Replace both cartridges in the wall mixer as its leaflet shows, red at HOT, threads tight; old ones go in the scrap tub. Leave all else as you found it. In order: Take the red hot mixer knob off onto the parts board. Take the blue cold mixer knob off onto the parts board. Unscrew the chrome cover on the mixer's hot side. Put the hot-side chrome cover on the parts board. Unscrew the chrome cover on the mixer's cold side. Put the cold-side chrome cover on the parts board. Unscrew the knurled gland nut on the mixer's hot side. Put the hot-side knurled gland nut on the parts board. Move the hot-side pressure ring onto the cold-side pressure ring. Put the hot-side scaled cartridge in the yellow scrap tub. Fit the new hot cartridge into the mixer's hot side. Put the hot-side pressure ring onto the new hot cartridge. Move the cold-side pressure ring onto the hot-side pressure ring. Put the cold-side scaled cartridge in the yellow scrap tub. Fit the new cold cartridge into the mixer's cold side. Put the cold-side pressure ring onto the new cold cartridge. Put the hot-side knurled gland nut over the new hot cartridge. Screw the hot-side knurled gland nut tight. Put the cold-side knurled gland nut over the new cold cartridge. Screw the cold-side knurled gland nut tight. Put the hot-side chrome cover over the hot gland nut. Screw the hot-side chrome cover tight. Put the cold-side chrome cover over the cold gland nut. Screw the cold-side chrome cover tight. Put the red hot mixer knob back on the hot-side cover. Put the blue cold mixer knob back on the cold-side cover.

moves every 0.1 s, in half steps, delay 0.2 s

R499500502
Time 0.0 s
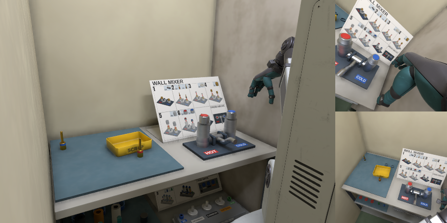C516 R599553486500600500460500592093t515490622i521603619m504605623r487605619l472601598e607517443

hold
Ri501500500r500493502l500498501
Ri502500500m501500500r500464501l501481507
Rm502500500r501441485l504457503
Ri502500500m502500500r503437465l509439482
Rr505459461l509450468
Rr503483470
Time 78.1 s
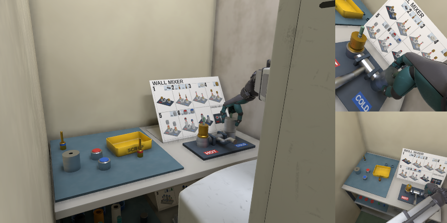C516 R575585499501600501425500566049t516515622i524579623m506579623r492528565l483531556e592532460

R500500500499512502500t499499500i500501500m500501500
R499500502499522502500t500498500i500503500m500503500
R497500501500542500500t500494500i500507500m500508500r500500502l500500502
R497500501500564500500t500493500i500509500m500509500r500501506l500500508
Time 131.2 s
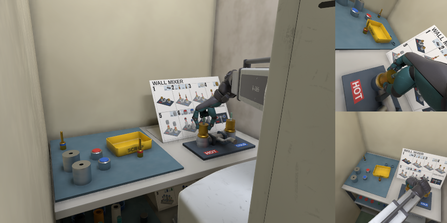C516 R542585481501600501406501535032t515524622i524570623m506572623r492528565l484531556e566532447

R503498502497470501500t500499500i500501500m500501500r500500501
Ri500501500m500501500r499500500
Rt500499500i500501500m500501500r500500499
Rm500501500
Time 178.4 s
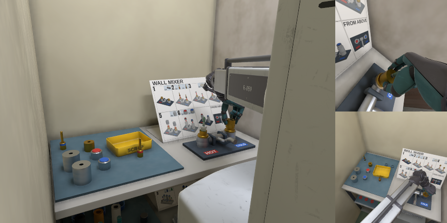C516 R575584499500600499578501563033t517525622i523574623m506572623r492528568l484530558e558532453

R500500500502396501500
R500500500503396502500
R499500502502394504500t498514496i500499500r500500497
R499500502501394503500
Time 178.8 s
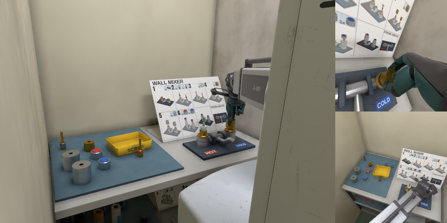C516 R575584499501600498523501597033t517525622i523574623m506573623r492528566l483531557e569531447

R499498502501400503500
R499498502501410503500
R499500502501428503500t499507498m500494498r500500499l501500500
R499500502499452502500t501500500m500501500r500500501l500500501
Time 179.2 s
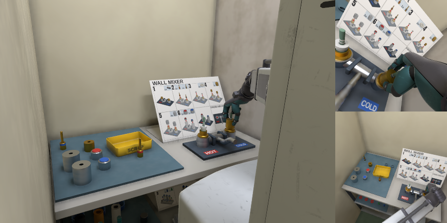C516 R575584499501600500451501587033t516525622i523574623m506573623r492528565l483531557e586531452

R497500501499474502500t500499500i500501500r500500501l500500501
R496500502499492502500m500501500r499500500l500500501
R499500502499508502500t499500500i500502500m500501500r500500499
R499500502499520502500t499500500i500502500m500502500
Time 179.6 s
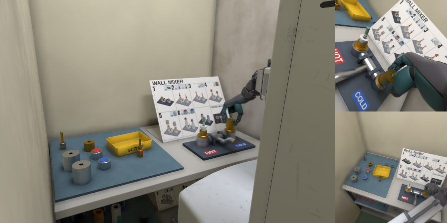C516 R575584498500600501421500562036t517523622i523574623m506574623r492528566l483531557e592532460

R499500502500536500500t500496500i500505500m500505500r501500500
R498500503500556500500t499491500i500508500m500507500r500500503l500500502
R497500501500578500500i500506500r499503507l500501509
R497500501498594499500t499495500i500502500r499502507l500500507
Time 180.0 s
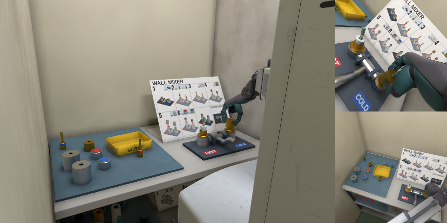C516 R575584499500600500431500572040t516522622i523576623m506576624r492528566l483531557e591532457

R497500501500602500500m500500499l499501509
R498500503501604498500r500500505l499501506
R498500503501606498500r500501503l500501506
R498500503501606498500r500501503
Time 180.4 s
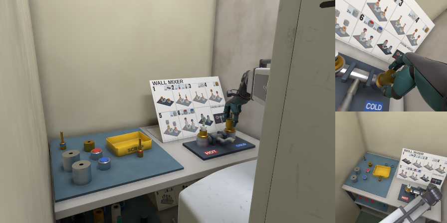C516 R575584499499600499488501599052t515514622i523582623m506582623r491530573l483531564e578531448

R500500504499606497500l500501502
R500500504499606497500
R500500504499606497500l500501501
R501500503498606496500
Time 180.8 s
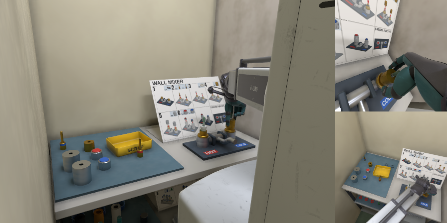C516 R575584499498600499560502580052t515514622i523581623m506581623r491531578l482532570e561531450

R502500504498606496500t500503500i500498500m500497500
R502500504497606498500t500507500i500494500m500493500
R501500503498600499500t500510500i500491500m500490500
R501500503498590499500t500509500i500489500m500489500
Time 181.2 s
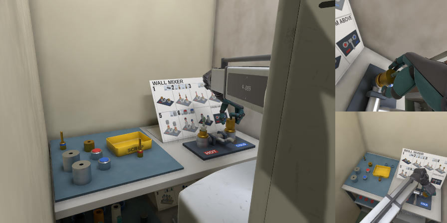C516 R575584499499600501600501507050t515515622i523580623m506579623r491531578l482532570e549532471

R502500501496570500500t500506500i500494500m500496500
R500498500497548501500t500493500i500494500m500501500
R499498502497526501500t501500499i500497500m500497499r500500499l501500500
R499500502t502507497i499494499m500493498r500499496l501499497
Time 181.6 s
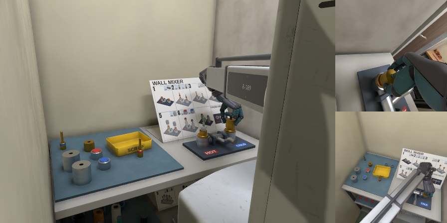C516 R575584499500600500587500451035t514522623i524571623m506572623r491531578l482532570e551532485

R499500502498494499500t501510497i499493498l502499496
R497500501500480500500t501510498m500493498r500499496
R497500501500462500500t501510498i499492499m500492498r500499496l502499496
R497498501500442500500t500511498i499492499r500499496l501499496
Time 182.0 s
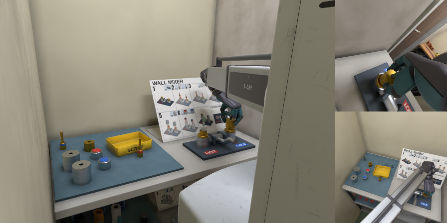C516 R576584499500600500586500448034t516522621i524570623m506571623r492530575l483531567e550532485

R497498501500422500500r500499496
R497500501502406501500r500499496l501499496
R497500501502396501500r500499496
R496500500503394499500t499511497r500499496l501500497
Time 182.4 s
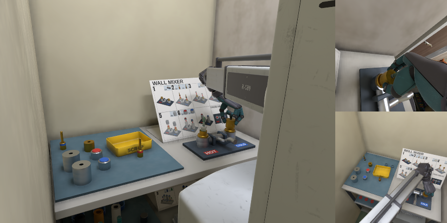C516 R575584499500600499600500491033t516522621i524570623m506571623r492529572l483530562e549532471

R496500500503394499500r500499496
R496500500502394501500
R497498498502392501500m500492497r500500496l500501499
R498498496503394499500
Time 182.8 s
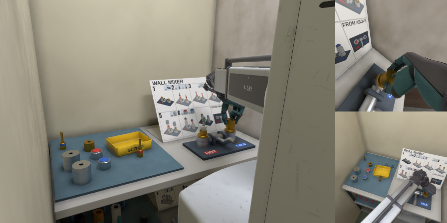C516 R575584500500600499578501562033t515522621i524570623m506571623r492528568l484530559e558531453

R499500497503394499500
R499498497502394501500
R501498498501394503500
R501498498501394503500r500501497l501500500
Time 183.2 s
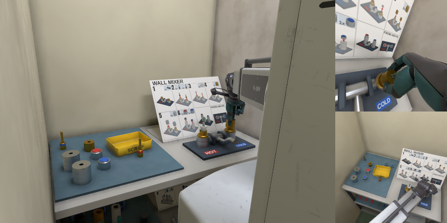C516 R575584499501600499513501599033t515522621i524570623m506572623r492528566l483531557e574531447

R501498498502400501500
R500496500502410501500
R502494501501430503500
R502492501499452502500
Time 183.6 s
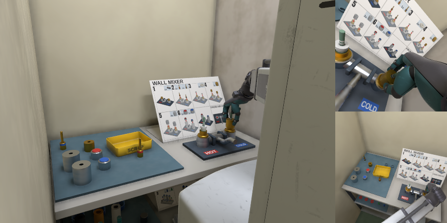C516 R575584499501600500450501587033t514522621i524570623m506571623r492529565l484531557e586531452

R500492500499472502500
R500494500499488502500
Rt501509498i499494499m500494498l500500501
Rt501506499i499496499m500495499
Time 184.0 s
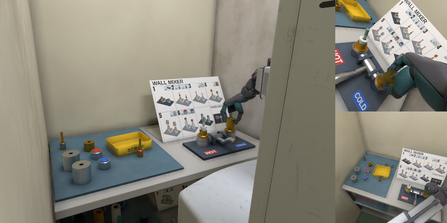C516 R575583499500600500421500561033t514522621i524569623m506571622r492529564l484531556e592531460

hold
R499492502
R499474502
R499456502
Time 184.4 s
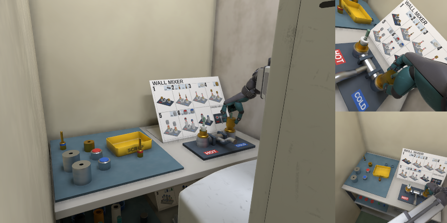C516 R575583499500600500421500561034t515521621i524569623m506571622r492529564l483531557e593531461

R500446500
R500440500t500508498
R499440502t500510497i499495499m500495498
R490444501t501512497i499494499m500494498
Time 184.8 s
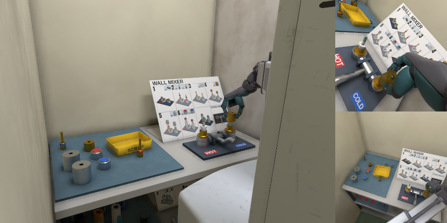C516 R575573499500600500421500561034t515521622i524569623m506570623r492529564l483531557e593521461

R474450500t501513497
R446464500t501515497i499491499m500491498
R416484500
R396502497
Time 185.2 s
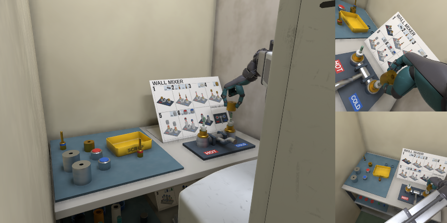C516 R571562499500600500421500561033t515521621i524569623m506570622r492529564l483531557e588513460

R390512495
R387516496
R387518496
R387518496
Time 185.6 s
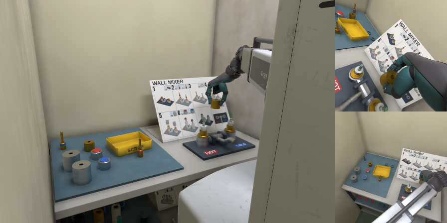C516 R553562498500600500421500561033t515521622i524568623m506570623r492529564l483531557e574513459

R387516496
R389518497
R389518497
R389518497
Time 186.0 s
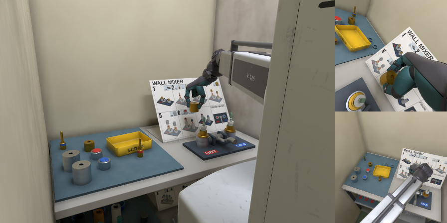C516 R529566497501600500421501561033t515521622i524568623m506569623r492529564l483531557e554516459

R390516495
R390516495
R389516497
R389518497
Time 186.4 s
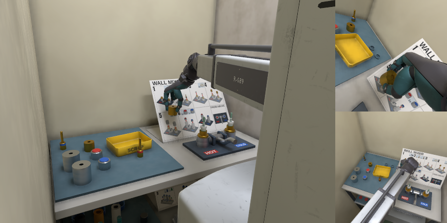C516 R506570497501600500421501561033t515521622i524568623m506569623r492529564l483531557e534520458

R390518495
R390516495
R389516497
R389516497
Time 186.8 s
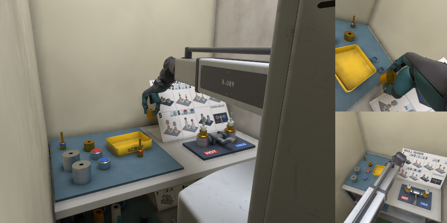C516 R482574496501600500421501561033t515521622i524568623m506569623r492529564l483531557e514523458

R392518496
R392522496
R396532497
R409550498
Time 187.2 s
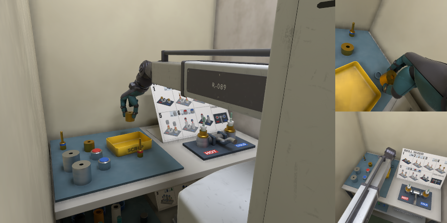C516 R459578495501600500421501561033t515521622i524568623m506569623r492529564l483531557e494526459

R433570498
R459578498
R484570499
R499552502
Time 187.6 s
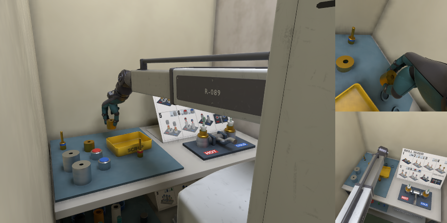C516 R438590494501600500421501561033t515521622i524568623m506569623r492529564l483531557e475539460

R503534502
R503518502
hold
R502502501
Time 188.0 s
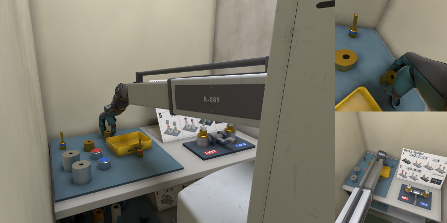C516 R437600494500600500421500561033t515521622i524568623m506569623r492529564l483531557e474546460

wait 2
Rt500508498i500496499m500496498r500500499
Rt500499500i500499500m500499500r500500501l500500501
R502500501i500501500m500501500r499500500l499500500
Rt500499500r500500499l500500499
Ri500501500m500501500r500500499l501500500
R502498501t500499500i500501500m500501500l501500500
R502482501t500495500i499506500m500506500r500500501l500500501
R503464502t501500500i499502500m500502500r500500503l500500504
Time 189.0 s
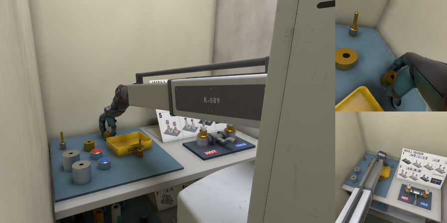C516 R437601494500600500421500561037t515519621i524570623m506572623r493529564l483531556e474546460

R509446501t500502500i500502500m501500500r499501507l500500506
R520438498t500505501l501499507
R548442494t500504501l500501506
R577452494t500503500r500501503l500501504
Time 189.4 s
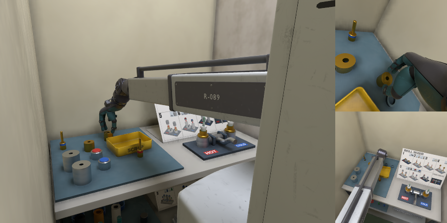C516 R439591494500600500421500561039t515519622i524573623m506573623r492530570l483530562e476538459

R599464493i500499500r500501503l500501504
R605474490r500501503
R608480489r499501503
R610482490r499501503l500501502
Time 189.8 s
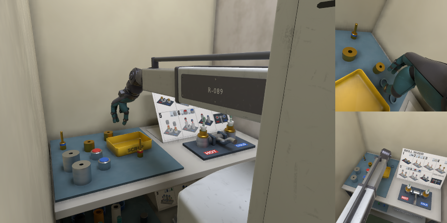C516 R454583492500600500421500561036t515522622i524573623m507573623r492531574l482531566e488532457

R610482490l500501502
R608482489l500501502
R610482490l500501502
R610482490l500501502
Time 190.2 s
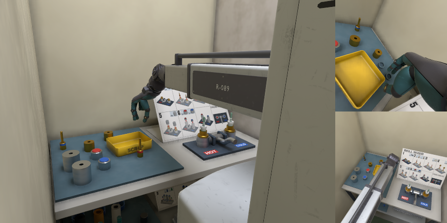C516 R477579490500600500421499561035t515522622i524572623m507573623r491532577l482532568e508528453

R607480491
R608480489
R610482490
R610482490l500500501
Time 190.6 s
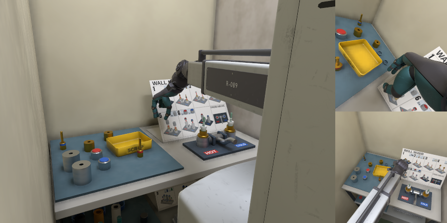C516 R502574486499600500421499561035t515522622i524572623m507573623r491532578l482532569e532524448

R607482491
R607482491
R604482492
R596484493
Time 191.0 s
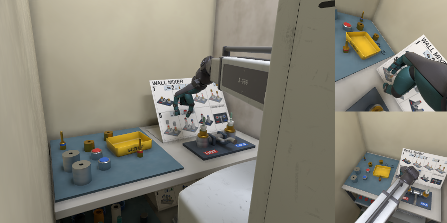C516 R522571484499600500421499561035t515522622i524572623m507573623r491532578l482532570e547521445

R574488494
R549492497
R523496500
R508500503
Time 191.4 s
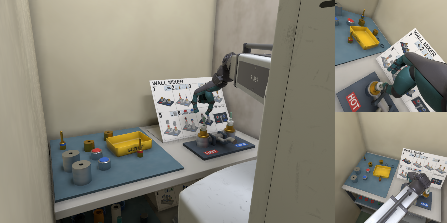C516 R541568482499600500421499561035t515522622i524572623m507573623r491532578l482532570e564518443

hold
hold
R499510502
R501522503
R501532503
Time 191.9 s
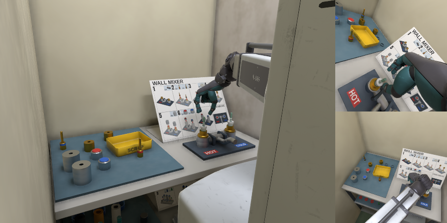C516 R542568482500600500421500561035t515522622i524572623m507573623r491532578l482532570e565518443

R500536500
R500540500
R499542502t500501500i500496500m500498500
R499540502t500505500m500495500
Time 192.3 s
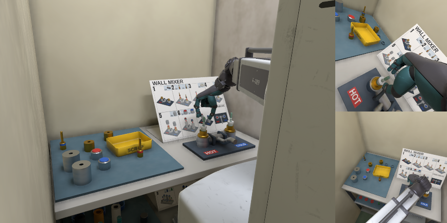C516 R542573482500600500421500561035t515522622i524572623m507573623r491532578l482532570e565523443

R499534502
R500526500t500502500i500497500m500498500r500499500
R501518503t500505499i499496499m500497499r501498497l501500498
R501510503t500501500i500500499m499500500r500499500l501500501
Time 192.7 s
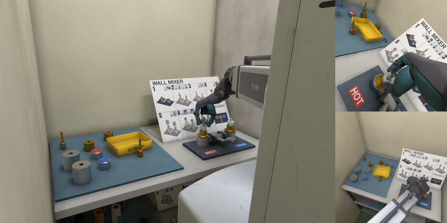C516 R542582482500600500421500561027t515526622i524568623m507568623r491532578l482532570e565530443

Ri500501500
Rm500501500
R500500500t500502500i500498500m500497500
Rt500504500i500495500m500495500
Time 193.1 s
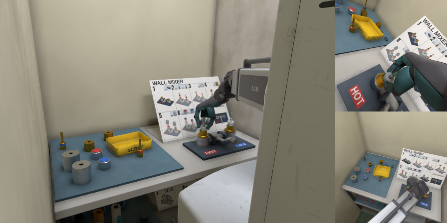C516 R542584482500600500421500561025t515527622i524568623m506568623r491531579l482532570e565531443

Rt500504500
Rt500504499i500498500m500499499r500500498l500500499
Rt500506498r501499496l501499497
Rt500508498i499498499m500496498l501499496
